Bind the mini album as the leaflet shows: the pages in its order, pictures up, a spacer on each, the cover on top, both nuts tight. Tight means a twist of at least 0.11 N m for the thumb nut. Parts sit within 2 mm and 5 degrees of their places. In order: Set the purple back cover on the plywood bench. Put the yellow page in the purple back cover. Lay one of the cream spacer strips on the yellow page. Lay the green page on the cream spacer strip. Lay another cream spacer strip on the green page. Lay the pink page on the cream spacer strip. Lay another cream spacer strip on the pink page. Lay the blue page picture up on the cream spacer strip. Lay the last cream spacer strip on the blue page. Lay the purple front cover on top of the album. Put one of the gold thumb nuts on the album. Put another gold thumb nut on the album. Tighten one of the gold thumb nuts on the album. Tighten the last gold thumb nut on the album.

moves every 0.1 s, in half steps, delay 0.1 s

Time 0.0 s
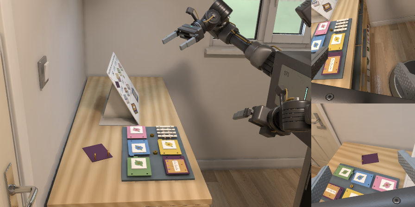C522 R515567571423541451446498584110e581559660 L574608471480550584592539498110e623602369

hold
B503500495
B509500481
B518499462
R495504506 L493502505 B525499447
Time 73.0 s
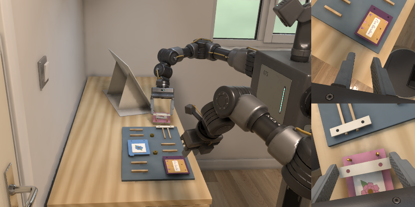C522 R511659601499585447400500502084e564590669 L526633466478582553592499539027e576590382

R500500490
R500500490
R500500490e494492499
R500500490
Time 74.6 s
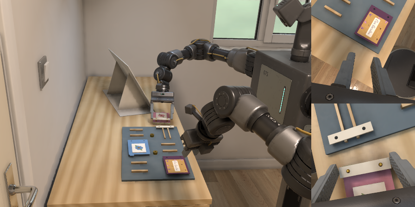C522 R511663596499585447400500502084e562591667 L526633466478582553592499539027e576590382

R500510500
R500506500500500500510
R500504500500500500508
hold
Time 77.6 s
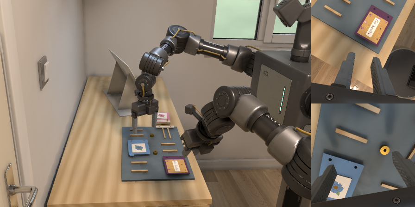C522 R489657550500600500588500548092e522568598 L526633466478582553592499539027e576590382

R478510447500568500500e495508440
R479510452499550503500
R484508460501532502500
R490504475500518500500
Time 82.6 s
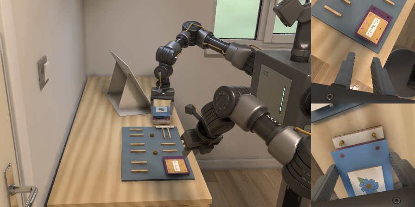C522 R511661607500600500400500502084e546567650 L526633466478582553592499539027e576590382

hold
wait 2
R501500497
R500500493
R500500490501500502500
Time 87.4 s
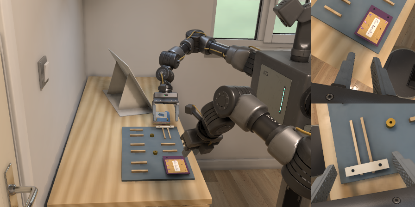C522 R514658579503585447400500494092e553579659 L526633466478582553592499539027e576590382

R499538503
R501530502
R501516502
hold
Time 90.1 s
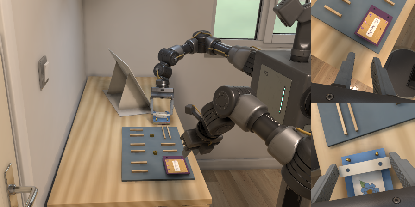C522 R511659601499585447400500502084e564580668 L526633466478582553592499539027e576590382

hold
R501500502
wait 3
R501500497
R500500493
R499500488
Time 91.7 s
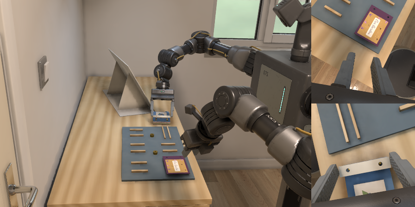C522 R511660596499585447400500502084e561581666 L526633466478582553592499539027e576590382

R501510502
R501510502
R500510500
R500510500e497496499
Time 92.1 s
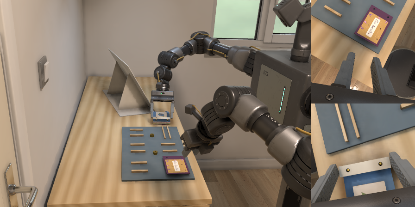C522 R511662596499585447400500502084e561582666 L526633466478582553592499539027e576590382

R500510500
R500508500500500500510
R500506500500500500508
hold
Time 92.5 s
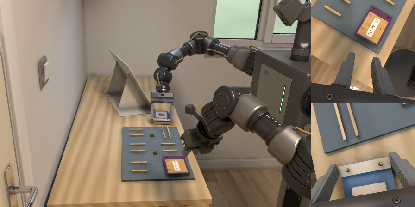C522 R511664596499585447400500502084e560581666 L526633466478582553592499539027e576589382

hold
hold
hold
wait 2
R502476499
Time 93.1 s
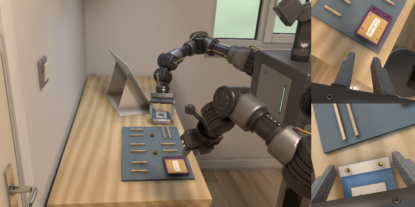C522 R511664596499585447400500502092e560581666 L526633466478582553592499539027e576589382

R502454496
R501452477510510500500
R502466454520524498500
R504484429524542496500
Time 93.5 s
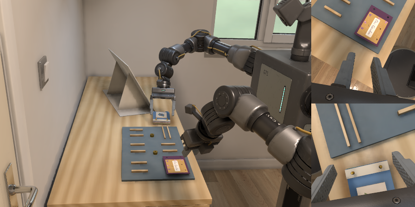C522 R511656592495588453401500510092e559577664 L526633467478582553592500539027e576589382

R504496414525558495500e428462428
R505502409523572491500e412454401
R506500411522582490500
R509500411520588486500
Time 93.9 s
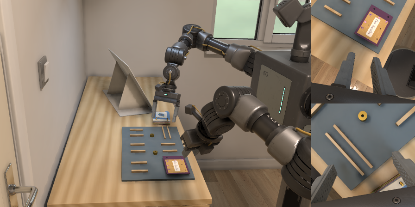C522 R512655573483595475417500556092e542568645 L526633466478582553592499539027e576590382

R511502407519592482500
R513502406514594478500e433466330
R516500404510594476500e452478343
R518500403507594475500e467494365
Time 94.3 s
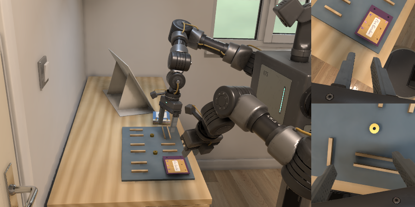C522 R514656554489599496471501596092e526561611 L526633466478582553592499539027e576590382

R518500403503594476500
R514500405499594484500
R512502409500594493500
R510504420499594498500e497510422
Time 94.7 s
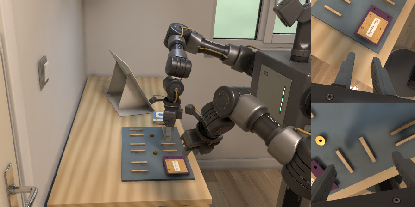C522 R517656534500600500537500593092e522564590 L526633466478582553592499539027e576590382

R507504432500592500500e504496432
R505504441500592500500e503502442
R506506442498590501500e501516446
R507508439498582501500e505514443
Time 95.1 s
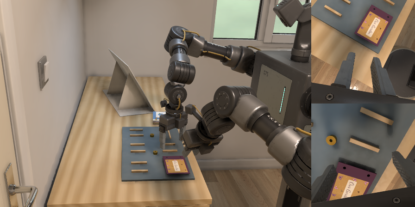C522 R518657520500600500587500550092e523565577 L526633466478582553592499539027e576590382

R507508439500572500500e511502439
R506506445500554500500e511500446
R505504455500536500500
R503504473500518500500
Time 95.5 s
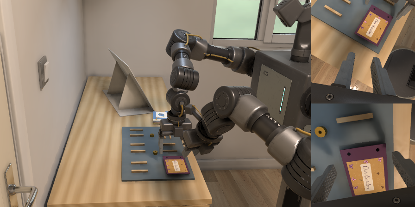C522 R519658508500600500599500510092e525567565 L526633466478582553592499539027e576590382

hold
hold
hold
R501516502
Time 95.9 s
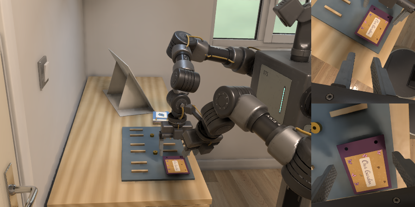C522 R519659507500600500600500508092e525567564 L526633466478582553592499539027e576590382

R503534501
R501538502500498500500
R501530502
R501518502
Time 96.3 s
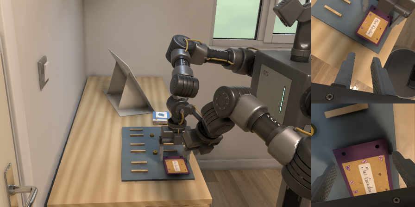C522 R520666507500600500600500509092e524572563 L526633466478582553592499539027e576590382

hold
hold
R500498500498500501487
hold
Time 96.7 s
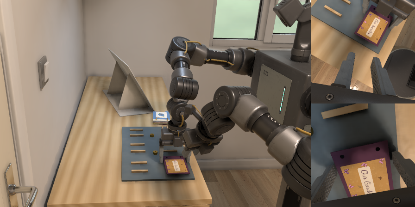C522 R520666507500600500600500509084e524573563 L526633466478582553592499539027e576590382

R500500500500500500500
hold
hold
R500500500500500500495
hold
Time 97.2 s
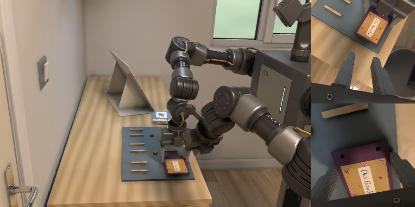C522 R520666507500600500600500509084e524573563 L526633466478582553592499539027e576590382

hold
R501476502
R500454507500498500500
R497452531500488500500
R494468562500476500500
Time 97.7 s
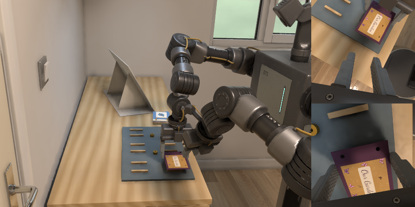C522 R519660510500600500599501512084e524568567 L526633466478582553592499539027e576590382

R491484589500460500500e493472581
R489496603502442499500e495474591
R489500607502426499500e498478596
R489500610500414500500e504480600
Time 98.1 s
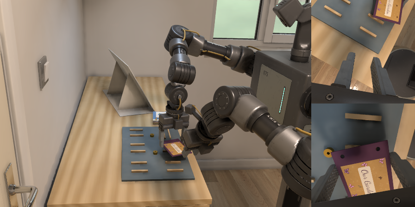C522 R517658533500600500582501557084e523562585 L526633466478582553592499539027e576590382

R492500611500410500500e509480601
R490500612500408500500
R489500610502408499500
R488498608502408499500
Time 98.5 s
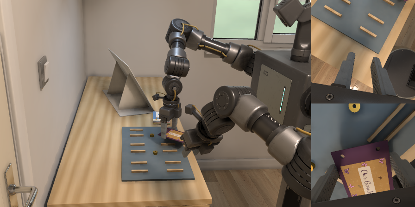C522 R516658553500600499538501593084e526559607 L526633466478582553592499539027e576590382

R490500612500406500500
R490500609500406500500
R492502601501408502500e533510589
R491502592501408502500
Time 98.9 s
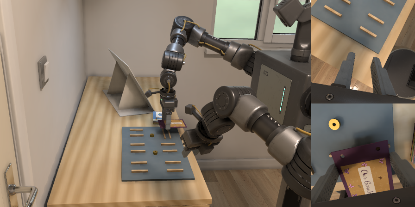C522 R514658576500600499471500596084e533559627 L526633466478582553592499539027e576590382

R492504576500408500500e529522570
R494504565502408499500e524522556
R494506562501406502500e526514548
R493506563501408502500
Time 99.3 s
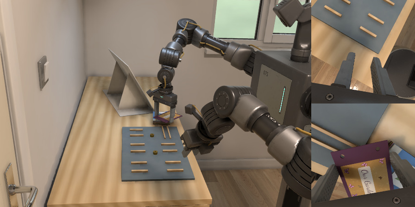C522 R512659591500600500418500557084e539563639 L526633466478582553592499539027e576590382

R493506563500418500500
R494508562500432500500
R494506555500450500500e525522539
R496504544500466500500e520524532
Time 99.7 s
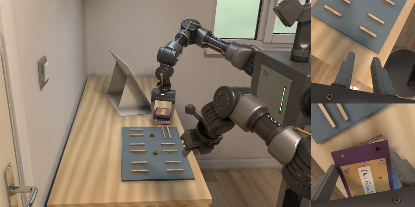C522 R511660604500600499401500510084e545566648 L526633466478582553592499539027e576590382

R499504527502482499500e510510515
R500502510e502500503
hold
hold
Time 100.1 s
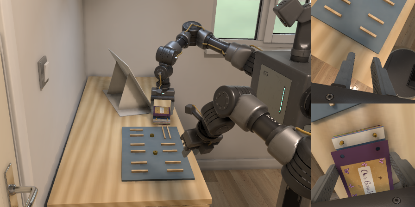C522 R511661607500600500400500502084e546567650 L526633466478582553592499539027e576590382

hold
hold
hold
hold
R501498497
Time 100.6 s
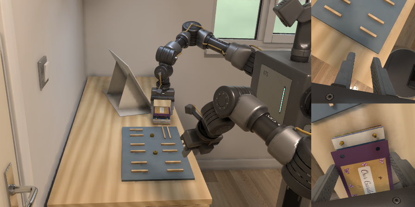C522 R511661607500600500400500502084e546567650 L526633466478582553592499539027e576590382

R498500494500498500500
R499500491
R500500490
R500500490
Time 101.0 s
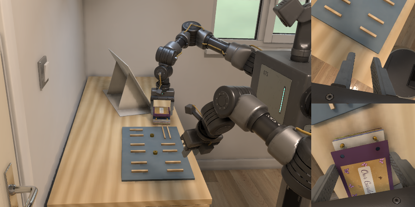C522 R511661605500600500400500502084e545567649 L526633466478582553592499539027e576590382

R500500490
R499500491
R500500493
R501502494
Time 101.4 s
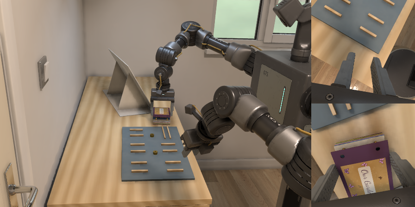C522 R511661604500600500400500502084e544567648 L526633466478582553592499539027e576590382

R501506497
R499508498
R500510500
R502510499
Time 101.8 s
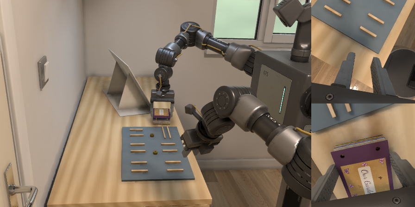C522 R511663603500600500400500502084e543568648 L526633466478582553592499539027e576590382

R502510499
R500508500
R500508500
R500508500501500502510
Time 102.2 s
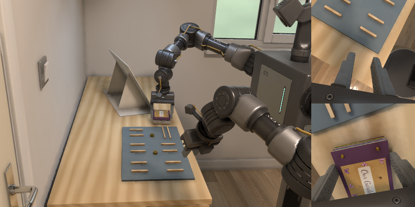C522 R511665603500600500400500502084e543569647 L526633466478582553592499539027e576590382

R500504500501500502508
hold
hold
hold
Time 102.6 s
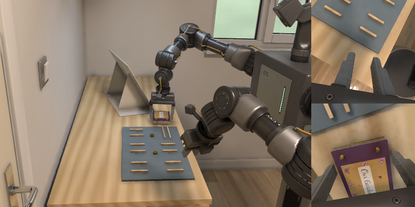C522 R511665603500600500400500502092e543569647 L526633466478582553592499539027e576590382

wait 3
R501476502
R501452497499500498500
R496450483491506501500
R493464466483512504460
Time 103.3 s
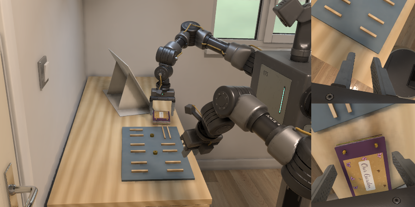C522 R510658602499600498400499503092e545566648 L526633466478582553592499539027e576590382

R489480452475518505460
R486494444470520506460
R485500443469520507460
R485498443469522507460e513520518
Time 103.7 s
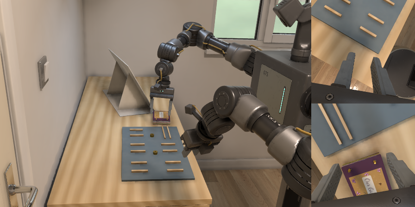C522 R508655591493598479402497517061e547569652 L526633466478582553592499539027e576590382

R485496443469522507467
R483496441469522507500
R483498437467522508500
R482502432467522508500
